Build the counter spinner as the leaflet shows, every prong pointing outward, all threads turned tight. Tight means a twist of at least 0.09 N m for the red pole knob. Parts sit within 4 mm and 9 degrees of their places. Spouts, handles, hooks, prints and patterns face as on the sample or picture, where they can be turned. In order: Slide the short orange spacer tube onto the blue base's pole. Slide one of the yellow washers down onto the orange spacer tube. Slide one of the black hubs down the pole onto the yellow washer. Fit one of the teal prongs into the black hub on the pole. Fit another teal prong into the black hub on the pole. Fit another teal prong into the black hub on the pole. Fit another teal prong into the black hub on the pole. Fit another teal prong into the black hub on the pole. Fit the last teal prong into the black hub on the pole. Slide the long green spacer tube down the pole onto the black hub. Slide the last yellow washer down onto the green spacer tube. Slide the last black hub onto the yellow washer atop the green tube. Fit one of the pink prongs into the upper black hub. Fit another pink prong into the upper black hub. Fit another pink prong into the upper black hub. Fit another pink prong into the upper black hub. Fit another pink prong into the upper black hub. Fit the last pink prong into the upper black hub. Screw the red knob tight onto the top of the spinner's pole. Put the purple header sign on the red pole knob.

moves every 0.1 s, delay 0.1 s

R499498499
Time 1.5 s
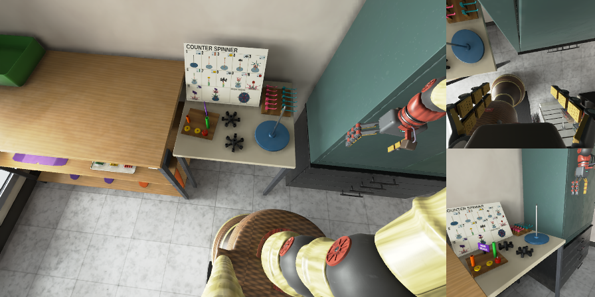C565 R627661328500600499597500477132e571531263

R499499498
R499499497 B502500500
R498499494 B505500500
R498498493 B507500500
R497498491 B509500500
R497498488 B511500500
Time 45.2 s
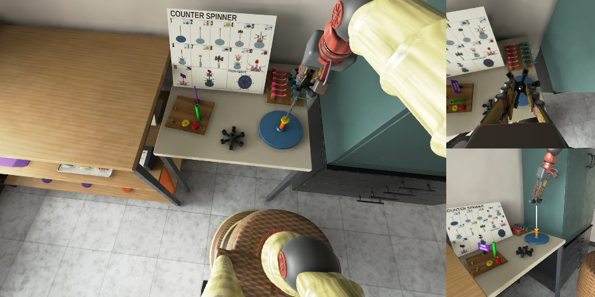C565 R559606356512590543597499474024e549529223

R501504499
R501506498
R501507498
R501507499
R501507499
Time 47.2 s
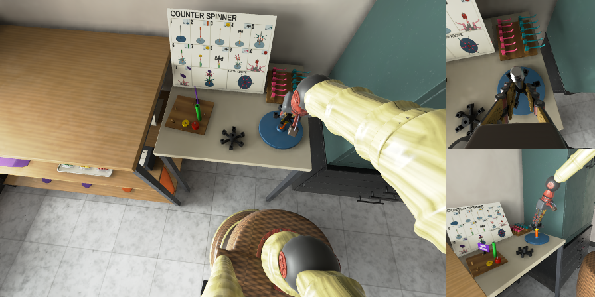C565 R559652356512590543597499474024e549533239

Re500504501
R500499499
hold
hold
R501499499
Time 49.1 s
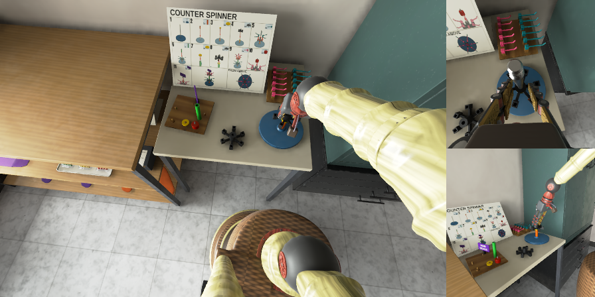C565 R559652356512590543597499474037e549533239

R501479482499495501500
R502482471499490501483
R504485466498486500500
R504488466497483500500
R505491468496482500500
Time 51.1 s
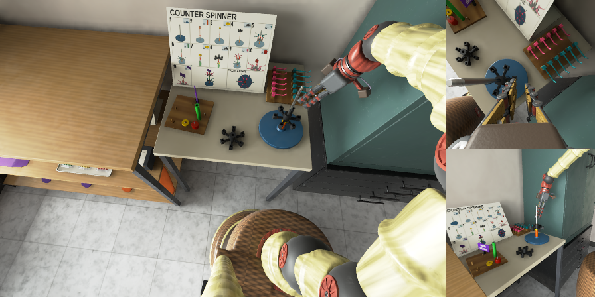C565 R574643367478596517563501577020e558533262

R505508531500482498500
R505509531500482498500
R504511529500482497500
R504513528500482497500
R503515527500483498500
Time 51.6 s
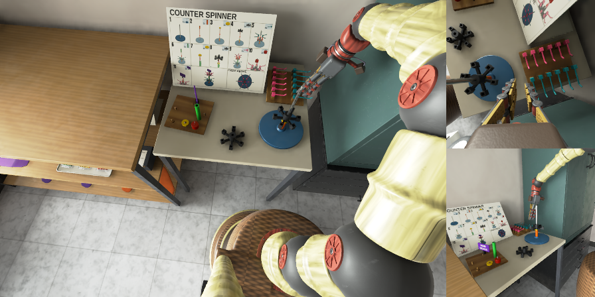C565 R576649384478597507534501594020e563541284

R503519524500484498500
R502521516501489498500
R500520507501494499500
R500512501501497500500
R500506499
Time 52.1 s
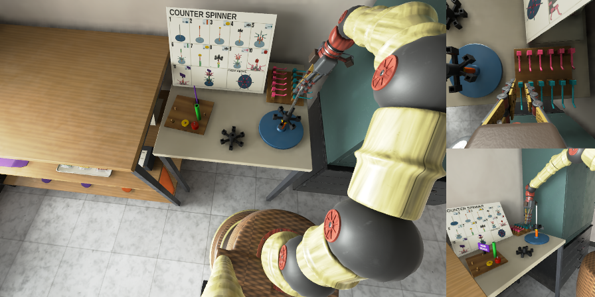C565 R577660393479598501513501599020e566550298

hold
hold
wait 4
R501500499
R501502499
R501507498
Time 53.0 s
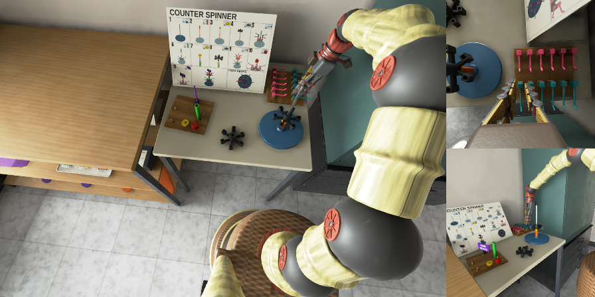C565 R577661393479598502512501599020e566550299

R501512498
R501514498
R501512499
R500507499
R500503499
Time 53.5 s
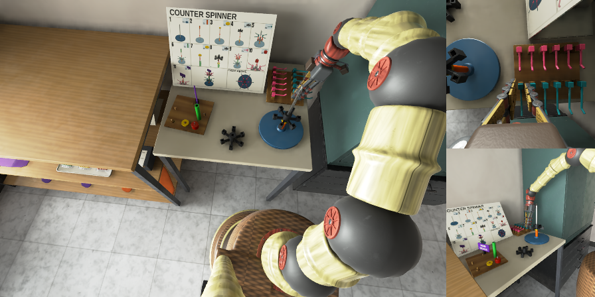C565 R577668393479598502512501599020e567553300

hold
hold
R501499499500500500480
hold
hold
R500498499
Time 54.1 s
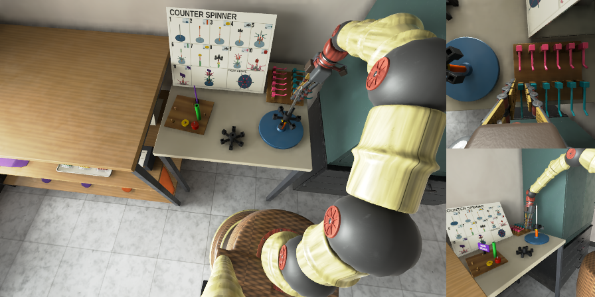C565 R577669393479598502513501599019e567553301

hold
hold
hold
hold
hold
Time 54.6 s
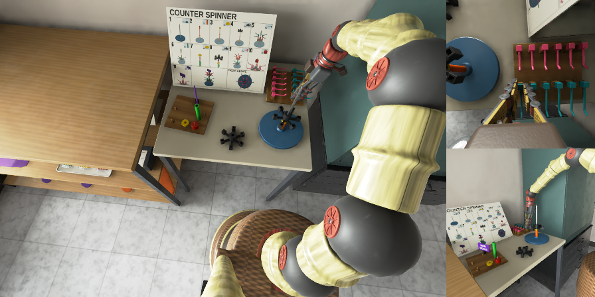C565 R577669393479598502513501599012e567553301

hold
R500496499
R501494499
R501488499
R501481499
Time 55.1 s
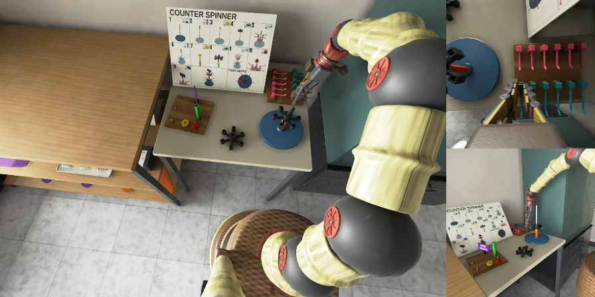C565 R577668393479598502512501599012e567553301

R501473496
R501468491
R498468478500499499500
R494472465500498498500
R491478455500498498500
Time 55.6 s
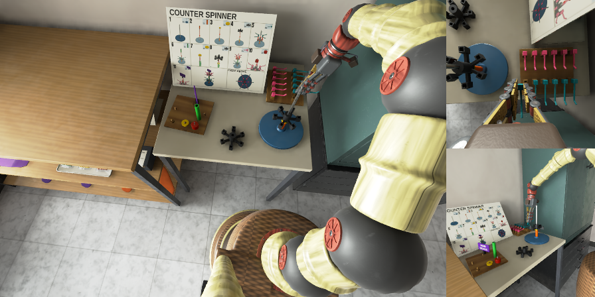C565 R577654386480598502512500599012e565546293

R491484450500498498500
R491488450500498498500
R491490453
R493492462
R495495471499499500500
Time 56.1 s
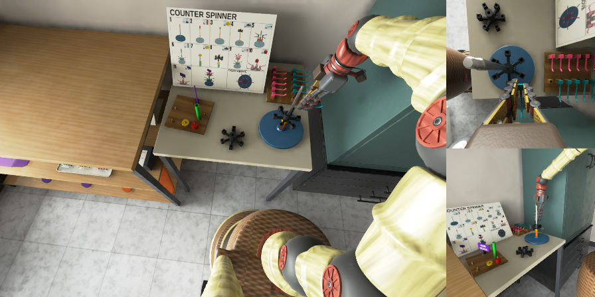C565 R572647362483599504509498600012e558535270

R498498483
R499500492
R500500497
hold
hold
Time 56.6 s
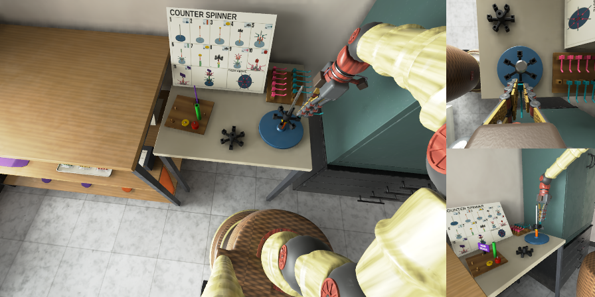C565 R571647356483599502508499600012e556533263

hold
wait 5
R501500499
R501502499501499499500
R501503499
R500505499
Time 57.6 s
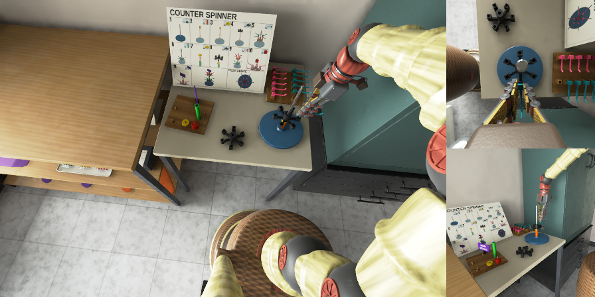C565 R571647356484599503508498600012e556533263

R500507499
R500509498
R500510497501500500500
R500512497
R501513497
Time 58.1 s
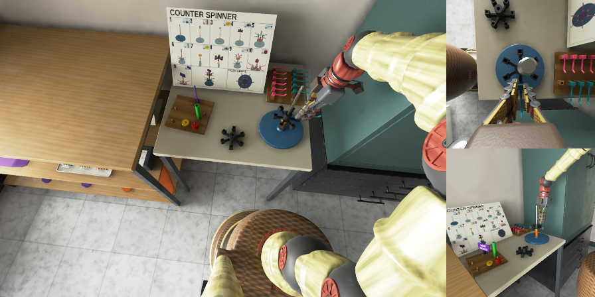C565 R571652356484599504507497600012e557534264

R501515497
R500518497
R500520497
R500520497
hold
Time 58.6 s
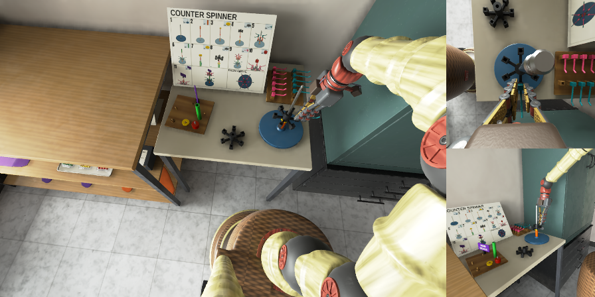C565 R571654357484599505507496600013e557535266

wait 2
R500515496
R500512497
R500507497
R501501499499499500500
R501498501499494500500
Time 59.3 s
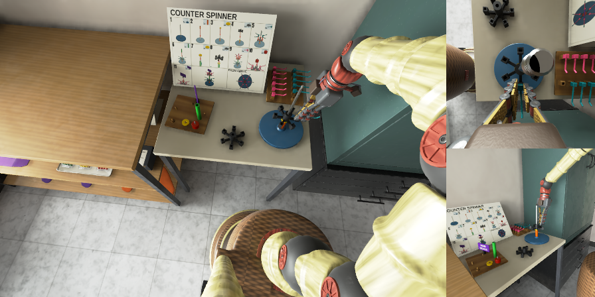C565 R571654357484599505507497600012e557535266

R501496504500489500500
R501496505500484500500
R500496506500482500500
R499497506500482500500
R499498506501482500500
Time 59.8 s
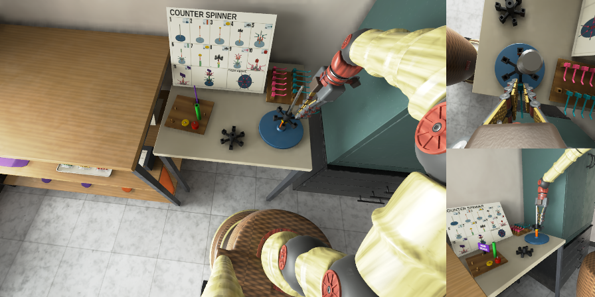C565 R571653359483599500485498599012e558536269

R499498507501481500500
R499499506500481500500
R498499506500482500500
R497499506500482501500
R496498506501481501500
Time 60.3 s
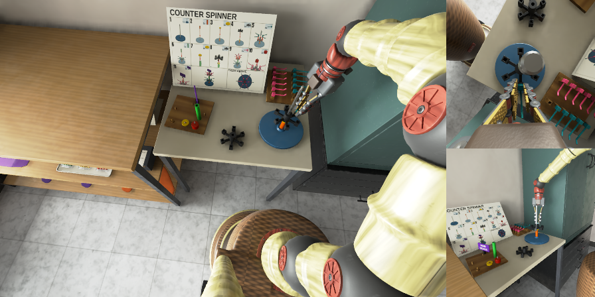C565 R570653362484599494453498588012e558537275

R496499505500481500500
R496498505500482500500
R496498504500482500500
R496498503501484500500
R496498503501487500500
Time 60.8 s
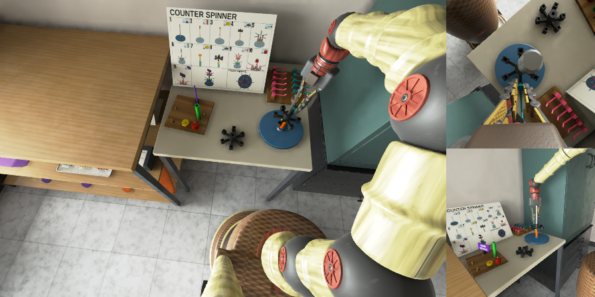C565 R568653366487598489425498566012e558539280

R498499501500492500500
R500499500500496500510
R500499499500498501507
R500498499
R501498499500500500500
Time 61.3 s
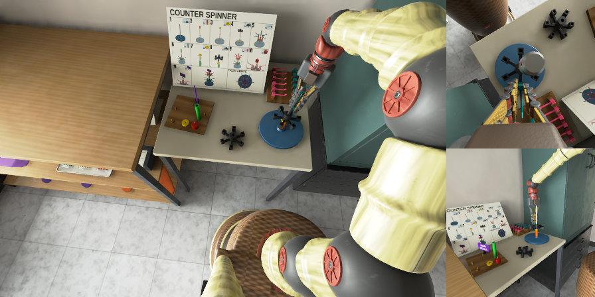C565 R566653367488599487416497555012e557540282

hold
R500499499
hold
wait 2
R501497499
R501494499
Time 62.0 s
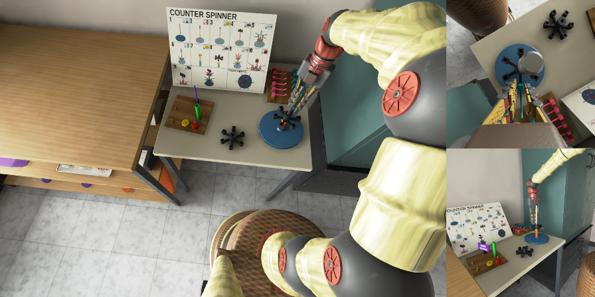C565 R566653367488599487416497555019e557540282

R501488499
R501482500500501500500
R503481506500506500500
R506483514500511500500
R507489518499515500500
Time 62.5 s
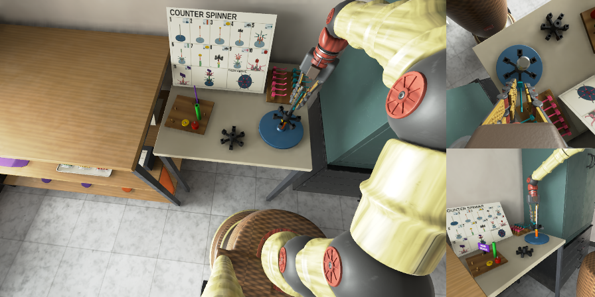C565 R567646368488599488419497558019e557539281

R508493520499517500500
R508496520499518501500
R508497520500518501500
R508500520500518500500
R508501520499518500500
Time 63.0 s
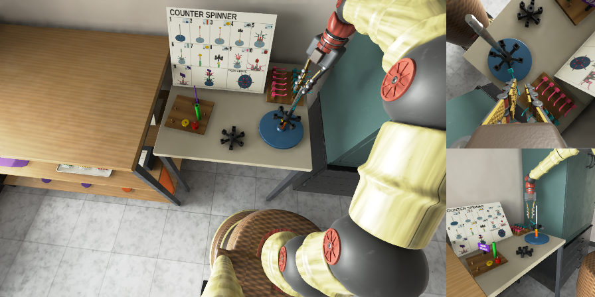C565 R570644379484598490440498580019e560542288

R507504520499518501500
R507507519500518501500
R507511516500518500500
R507512515500518500500
R506514514500518500500
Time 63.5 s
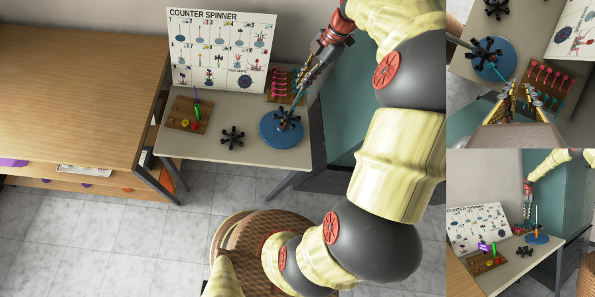C565 R574647390481598494470500595019e563547296

R506515513500518501500
R506516512500518501500
R507516511500517501500
R506515510501514500500
R504514507501510500500
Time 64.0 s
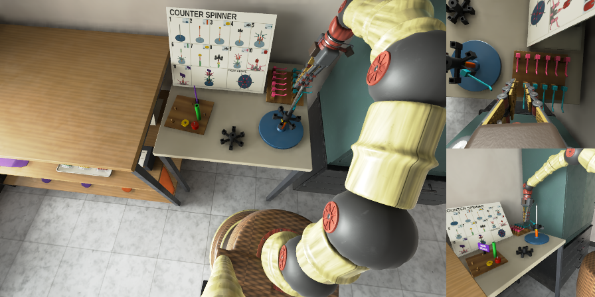C565 R577656398479598500503501600019e566552302

R503508504500505500500
R502504502
hold
hold
hold
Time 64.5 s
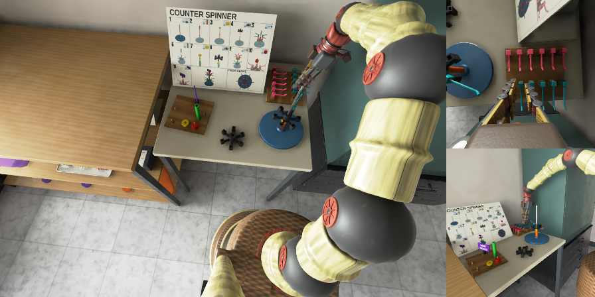C565 R578661400479598501513501599019e567554304

hold
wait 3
R501500499
R501502499
R500507499
R500511499
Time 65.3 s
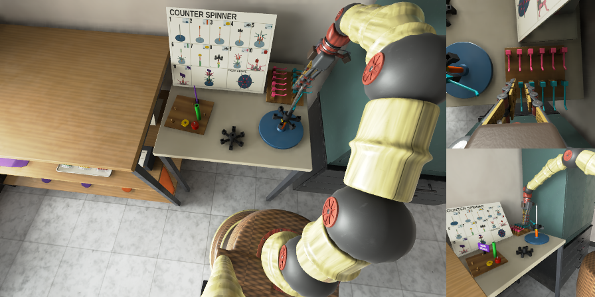C565 R578662400479598502512501599019e567554305

R500513499
R501512499
R501508498
R501504498
hold
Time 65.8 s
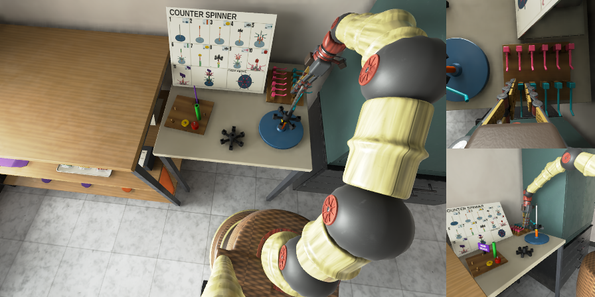C565 R578669400479598501512501599019e568556306

R500499499
R500499499501500500480
hold
R500498499500500500500
hold
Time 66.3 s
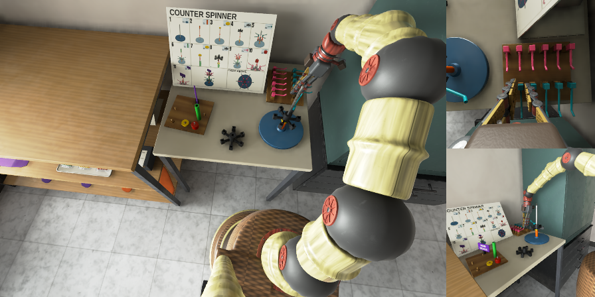C565 R578669400479598502512500599019e568556306

hold
hold
hold
hold
hold
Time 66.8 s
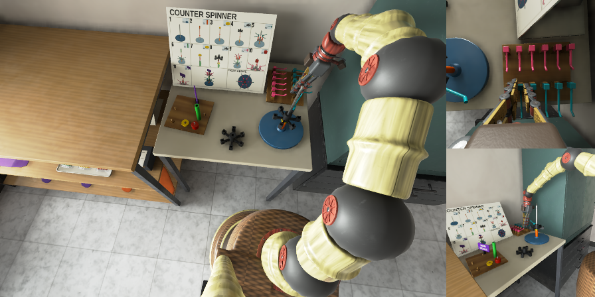C565 R578669400479598502512501599013e568557307

hold
hold
hold
R501496499
R501494499
R502487498
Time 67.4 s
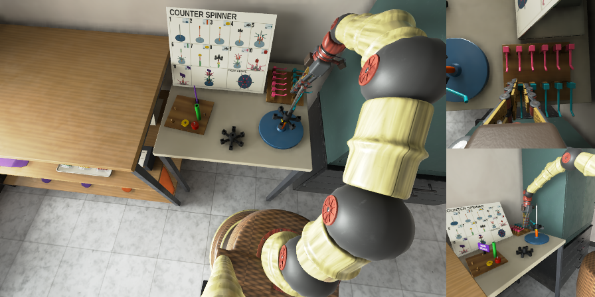C565 R578669400479598502512501599012e568556306

R502481498
R501472496
R500466493
R496462483
R490463471500499499500
